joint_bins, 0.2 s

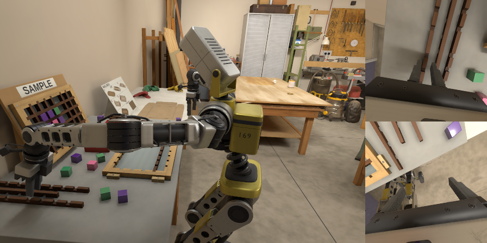R joints 4 82 25 139 106 -115 51, 249 -331 132, 0 0 -100, 0 -100 0, 110. L joints 109 54 -123 62 -76 66 17, 571 465 57, 25 5 -97, 22 -98 0, 23. Torso joints 354. Base. Camera -55 919 536, 26 -90 -35, -96 -29 3

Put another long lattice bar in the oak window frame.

128 128 128 128 128 128 128 255 127 128 128 127 128 127 127 53 128 128 128 128
